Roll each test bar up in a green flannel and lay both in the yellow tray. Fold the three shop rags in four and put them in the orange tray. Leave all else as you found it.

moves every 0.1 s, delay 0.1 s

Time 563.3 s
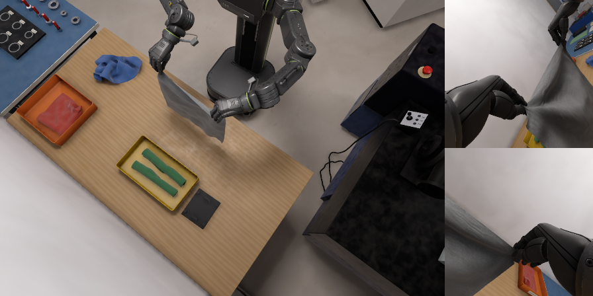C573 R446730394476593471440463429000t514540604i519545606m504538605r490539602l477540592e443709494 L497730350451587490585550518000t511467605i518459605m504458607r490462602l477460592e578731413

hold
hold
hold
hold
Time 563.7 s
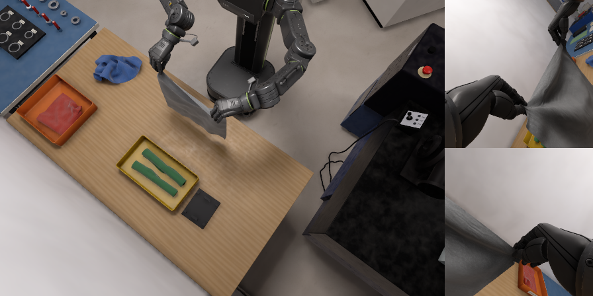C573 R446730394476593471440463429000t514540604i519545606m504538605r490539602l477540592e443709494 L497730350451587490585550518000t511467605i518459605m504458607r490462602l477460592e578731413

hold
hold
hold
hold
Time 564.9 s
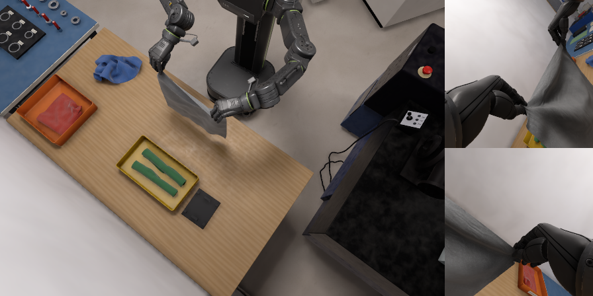C573 R446730394476593471440463429000t514540604i519545606m504538605r490539602l477540592e443709494 L497730350451587490585550518000t511467605i518459605m504458607r490462602l477460592e578731413

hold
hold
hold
R499499502500500500500
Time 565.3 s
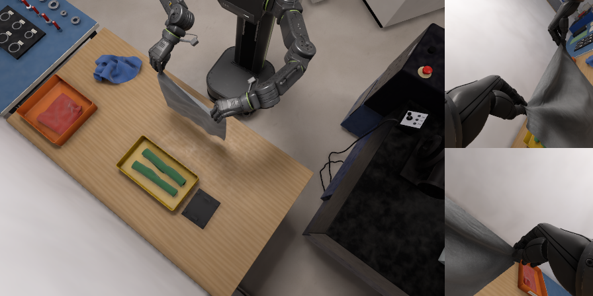C573 R446730394476593471440463429000t514540604i519545606m504538605r490539602l477540592e443709494 L497730350451587490585550518000t511467605i518459605m504458607r490462602l477460592e578731413

hold
hold
R497506500 L498504500
R495512498 L496510498
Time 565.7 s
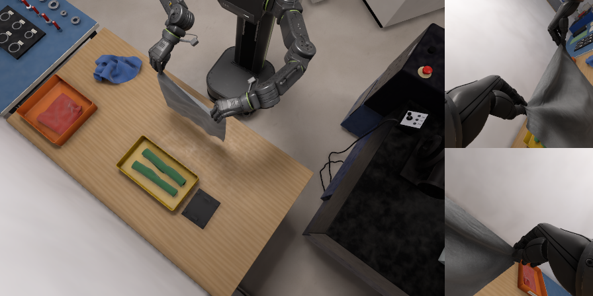C573 R446730393476593472440463429000t514540604i519545606m504538605r490539602l477540592e443709494 L497730350451587490585550518000t511467605i518459605m504458607r490462602l477460592e578731413

R494517496 L494515496
R495517496 L495517496
R499517501 L499516501
R504516507500500499500 L505515507e514506499
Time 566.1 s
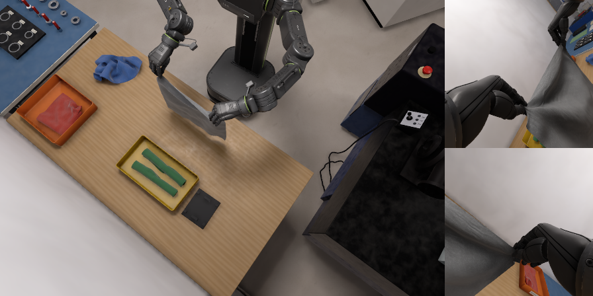C573 R444735391476593472440463429000t514540604i519545606m504538605r490539602l477540592e442712493 L495736348451587490585550518000t511467605i518459605m504458607r490462602l477460592e577734412

R507515512501500499500 L508515512500500499500
R509514514 L510514514500500498500
R511514516501500499500e498495505 L512514516
R513513517501500499500e501489508 L513513518500500497500
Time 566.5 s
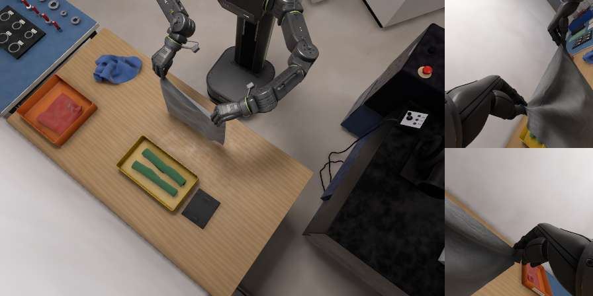C573 R447740394476593472440464429000t514540604i519545606m504538605r490539602l477540592e440712494 L497740351452587490585549518000t511467605i518459605m504458607r490462602l477460592e583735413

R515512519501500499500e504484509 L515512520501500497500
R516512521502500499500e504484509 L516511521501500497500
R516512522502500498500e503487508 L517512521501500497500
R516513522503500498500e504488507 L517512522501500497500
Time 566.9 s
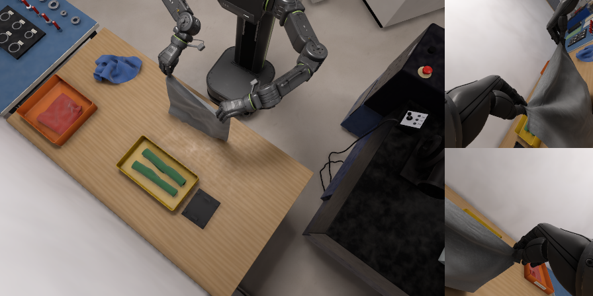C573 R452745400477593473440465429000t514540604i519545606m504538605r490539602l477540592e441707497 L502745357455589490587546518000t511466605i518459605m504458607r490462602l477460592e592737414

R516513522503500498500e506487507 L517513522501500497500
R517514522503500498500e505490506 L518513523501500497500
R518515523502500498500e505490505 L519514524501501496500
R519516525502500498500e508487506 L520515525501501496500
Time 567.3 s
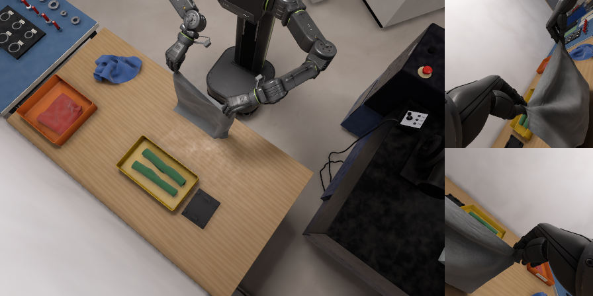C573 R458750407479595476439468428000t514540604i519545606m504538605r490539602l477540592e442703500 L508750364458590491588543519000t511466605i518459605m504458607r490462602l477460592e602739417

R520516526503500497500e508488505 L520516526501500496500
R519516525e506492503 L520516525501500496500
R513511518 L514511518
hold
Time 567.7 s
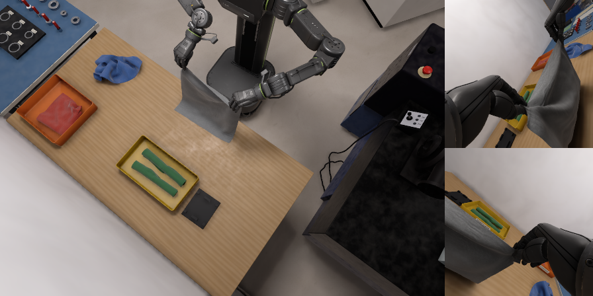C573 R465755415482596478438471427000t514540604i519545606m504538605r490539602l477540592e444699503 L515756372462592492590539519000t511466605i518459605m504458607r490462602l477460592e611741422

L502502504
hold
L500499502500500499500
hold
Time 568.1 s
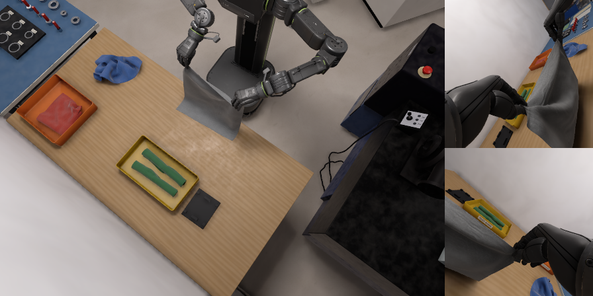C573 R466757417482596479438472427000t514540604i519545606m504538605r490539602l477540592e445698503 L517757374463592492591538519000t511466605i518459605m504458607r490462602l477460592e613741423

hold
L500499501
L500499501
hold
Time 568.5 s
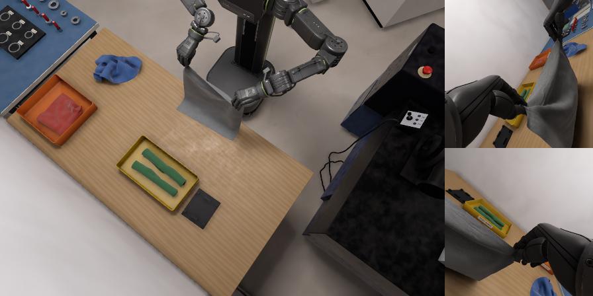C573 R466757417482596479438472427000t514540604i519545606m504538605r490539602l477540592e445698503 L517757374463593492591537519000t511466605i518459605m504458607r490462602l477460592e613741423

hold
R500499502
hold
hold
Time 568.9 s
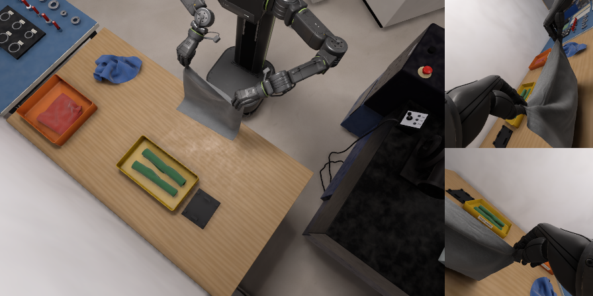C573 R466757417482596479438472427000t514540604i520545606m504538605r490539602l477540592e445698503 L517757374463593492591537519000t511466605i518459605m504458607r490462602l477460592e613741423

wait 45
R507507511501500499500 L506507508500500498500
R514515520502500499500 L511515516501500496500
R520521526502500498500 L515521521501500495500
R522522528502500498500e510494499 L516522523501500494500
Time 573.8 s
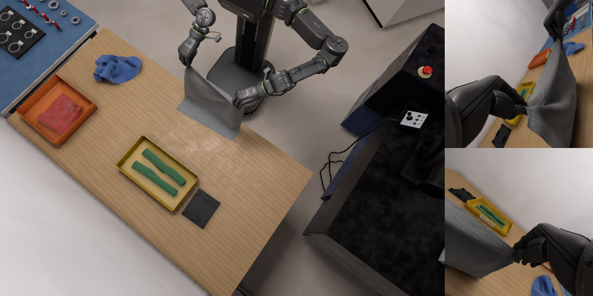C573 R468759420483596480438473426000t514540604i520545606m504538605r490539602l477540592e445698503 L519760376465593493591536519000t511466605i518459605m504458607r490462602l477460592e615742424

R520524527503500498500e515490499 L515523521501500494500
R518524525503500498500e515492497 L513524520501500495500
R516525523503500498500 L512525518501500496500
R515524522502500498500 L511525517501500496500
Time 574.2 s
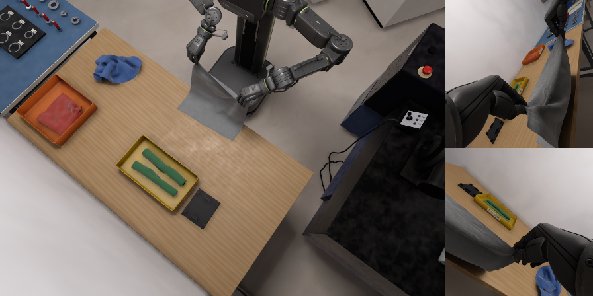C573 R476769430485597482437477426000t514540604i520545606m504538605r490539602l477540592e449696502 L524769384471596494594529520000t511466605i518459605m504458607r490462602l477460592e622745429

R510517516 L508517512
R505508509501500499500 L504509507
R501502504
L500500502500500499500
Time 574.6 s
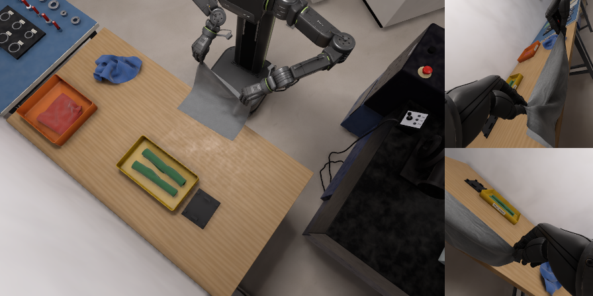C573 R480774434486598484437479425000t514540604i520545607m504538605r490539602l477540592e450697500 L527775388474596495594527520000t511466605i518459605m504458607r490462602l477460592e624746431

hold
hold
hold
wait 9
R495504496501500499500 L500504500500501499500
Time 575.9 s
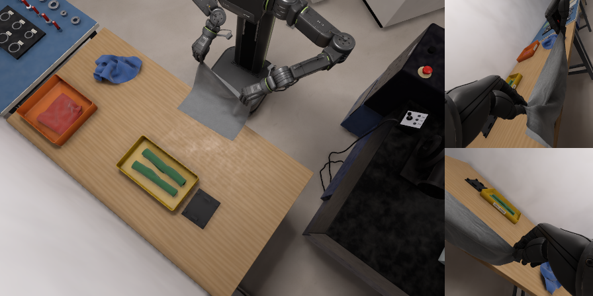C573 R480775434487598484437479425000t514541604i520545607m504538605r490539602l477540592e450697500 L527775388475597495595526520000t511466605i518459605m504458607r490462602l477460592e624746430

R491509491502499499500 L499509500500502499500
R487512487502499498500 L498512499500502499500
R486513486502498498500 L497513498500503499500
R484513484502499498500e492512494 L494512495500504498500
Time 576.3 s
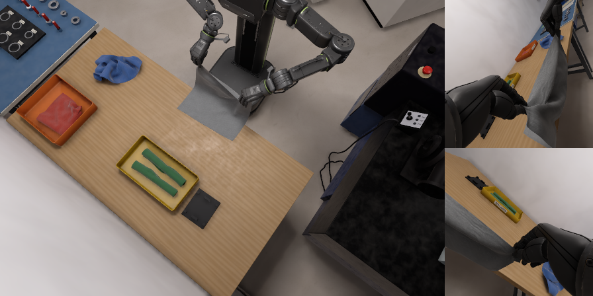C573 R477778431488598486437482425000t514541604i520545607m504538605r490539602l477540592e448699499 L527778387475597496595525518000t511466605i518459605m504458607r490462602l477460592e623746430

R482512481503499497500 L491512491500505497500
R480511478504500497500e487520492 L489512488500505497500
R479511477504500496500e483526492 L488512486500505497500
R479513477504500496500e484527491 L487512485500506497500
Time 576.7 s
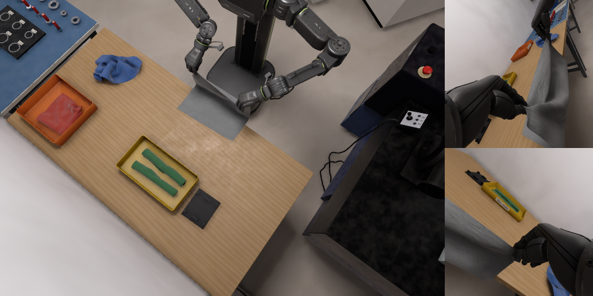C573 R471783423492599491437488423000t514541604i520545607m504538605r490539602l477540592e444707496 L523783383478598498597522511000t511466605i518458605m504458607r490462602l477460592e617747425

R480514477504500496500e485529490 L487514485500507497500
R481515478504500497500e486531490 L487514485499507497500
R481516478504500497500 L487515484499507497500
R481518479503500497500 L487518485499507497500
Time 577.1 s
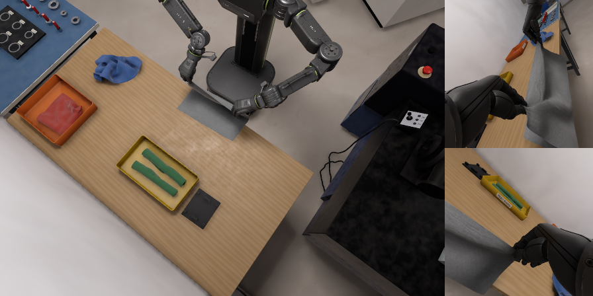C573 R465788415497600497437496423000t514541604i520546607m504538605r490539602l477540592e439716492 L519789377482598500598518503000t511466605i518458605m503458607r490462602l477460592e609748420

R482520479503500496500e494530489 L487520485499507497500
R483522480503500496500e494534489 L488522486500507497500
R483523481504500496500 L488522486499506497500
R484526482504500497500 L488525486499506497500e469508489
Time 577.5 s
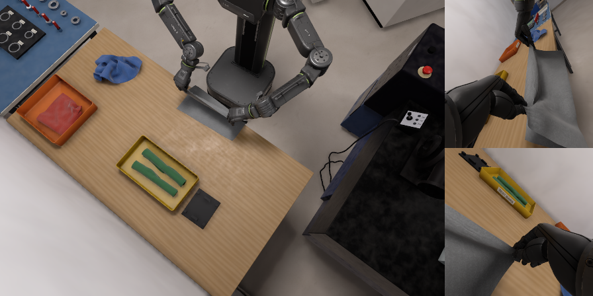C573 R459796408501600502436502423000t514541604i520546607m504538605r490539602l477540592e438727489 L514796371485599501599515494000t511466605i518458605m503458607r490462602l477460592e599751416

R486528484503500497500i495473486 L489528487499506497500
R487530485502500497500 L489529487499506497500
R487530486502500498500 L490530488499505497500
R488528487502500498500 L491527489499505498500
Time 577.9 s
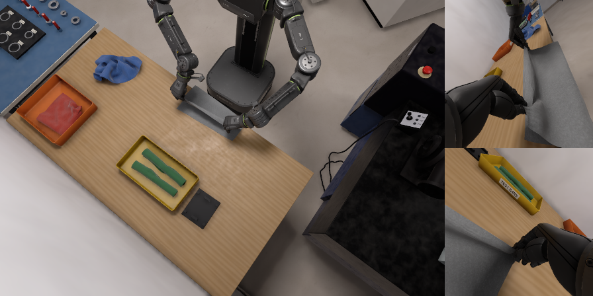C573 R455805403505600506437507423000t514541604i520546607m504538605r490539602l477540592e439733485 L511805367488599502599512488000t511466604i518458605m503457607r490462602l477460592e592753413

R489525489 L492523491499504498500
R490522491501500499500 L493521492499504498500
R491520492 L493519493499504498500
R493513495 L495513496
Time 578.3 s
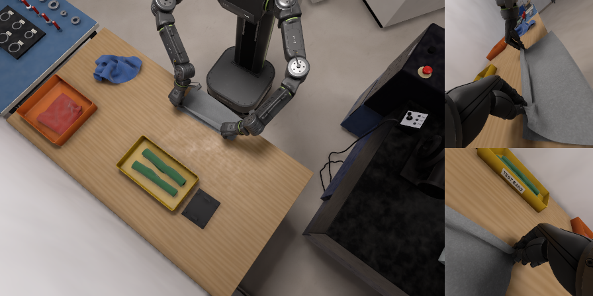C573 R452814398507599508437511423000t514541604i520546607m504538605r490539602l477540592e441743482 L508815363491600503598509482000t511466604i518458605m503457607r490462602l477460592e579759412

hold
hold
L501500501499500500500
hold
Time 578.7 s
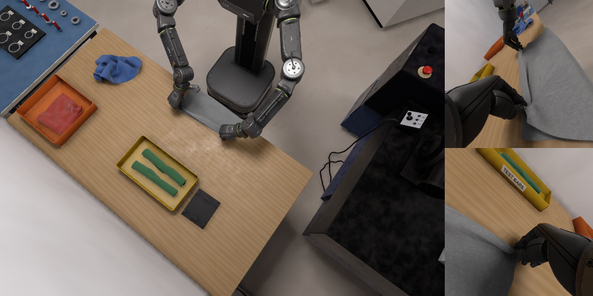C573 R451816397506599508437510423000t514541604i520546607m504538605r490539602l477540592e442745481 L507816362491600502598509481000t511466604i518458605m503457607r490462602l477460592e577760412

L500500501
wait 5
R499500501499500501500i496475488 L502500500
R499500500498500502500t503526484i496479490m500496496r499503500l499504500 L503501500t506470483i497516492m501509494r499496501l499496500
R498500500497500502500t500503496i498496497m499508499r499513501l498510501 L504501499t503493495i499498499m500494498r498485502l498488501
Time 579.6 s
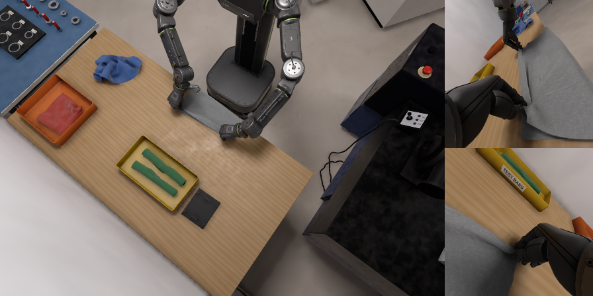C573 R451816397505600507437509423000t514541604i519546607m504538605r489539602l476540592e442745481 L508816362491600502598509481000t511466604i519458605m504457607r490461602l477460592e577760412

R498500499497500502500t499482501i499509499m499517500r499520502l500518500 L505501499t502514500i499483500m499485499r499478500l499480501
R498500499496500503500t499478502i499511499m500517502r500513500l500516500e499505500 L505501500t502519501i499480500m498483499r500484499l501480500
R499499499496500503500t499475502i498511498m501517501r501507499l501509499 L505500500t501522501i499481498m499486499r501492499
R499499500496500503500t500488500i499507499m501509500r501504498l501506499 L505499501t500511500i500491499r501494499l501493499
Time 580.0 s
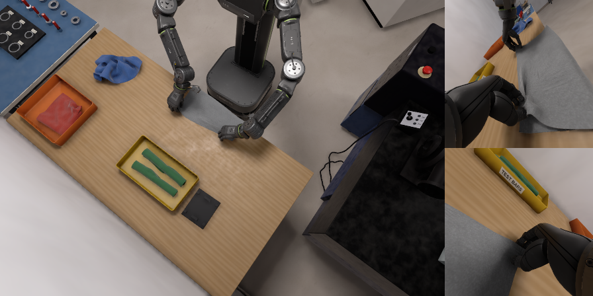C573 R450816396502600503436504423021t513522605i518557605m503555605r489556603l476558592e442745482 L509817361491600502598509481029t513481605i518439605m503439605r489441602l476438593e578761412

R498499500496500503500t500497500i499502500m500504500 L505499500t500505500i500498500m500498500
R496500498495500504500 L505500500l500499499
R495500497494500505500t500502500m500499500r500501500 L505500499t499501500
R494500496493500506500m500499500e499507501 L506499499i500501500
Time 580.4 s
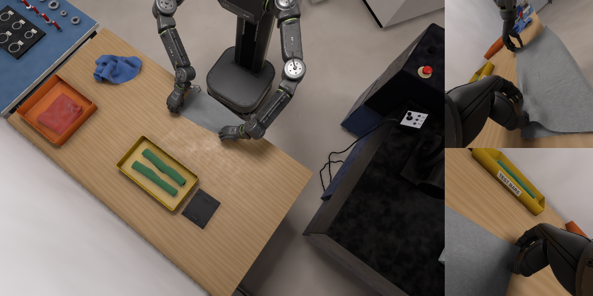C573 R449816395499600499436498423028t513519605i517559605m503559605r489559602l477561592e441745482 L511817361491600502598509481035t513484604i518436605m503437605r490437602l477436592e579761412

R493500495493500506500e498509501 L506499498e497498500
R492501495493500506500e498511501 L506499498
R492499495493500506500e498509501 L506498499
R493496496494500504500 L507494500500498500500t500501501
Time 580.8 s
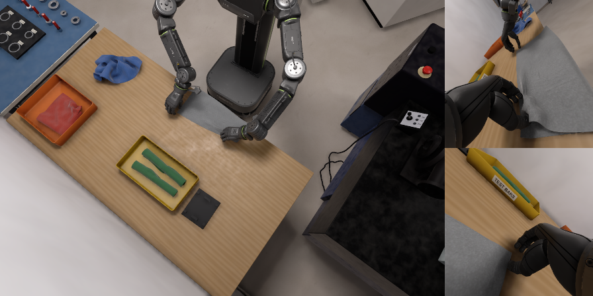C573 R446817392491599490437486424026t513520604i517559605m503559605r489559602l477561592e441748482 L513817359491600502598509481035t512485604i518437605m503437605r490437602l477435592e579760412

R492489497495500503500 L508489501500496501500
R492485497496500502500 L508484501500495501500t500499500
R491482500497500502500 L508482502500494502500
R489476511 L507477505500492503500
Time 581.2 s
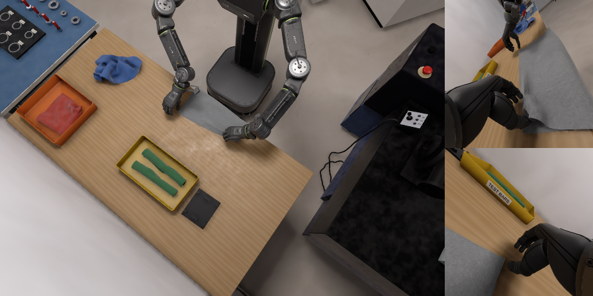C573 R444813391488598485438481424026t513520604i517559605m503559605r489559602l477561592e440748483 L516814359491600502598510485035t512485605i518437605m503437605r490437602l477435592e583759412

R486469524 L506474508500490504500
R484464533e473470527 L506470511501488505500
R484464535e474472529 L505470512501488506500
R488475526 L504479509
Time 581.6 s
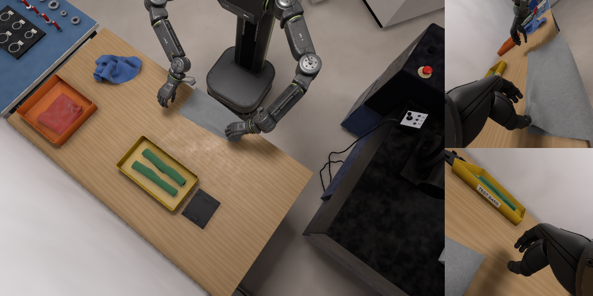C573 R439803398487598483438479425026t513520604i517559605m503559605r489559602l477561592e433741489 L518805361486599500599514497034t512484604i518437605m503437605r490437602l477435592e593755414

R494487514 L502489505500496503500
hold
hold
hold
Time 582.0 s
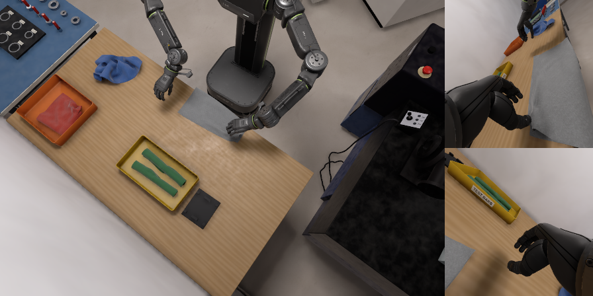C573 R437798403487598484438479424026t513520604i517559605m503559605r489559602l477561592e428736494 L518801362482598499598518503034t512484604i518437605m503437605r490437602l477435592e598753415

hold
hold
hold
R499500502 L498499502
hold
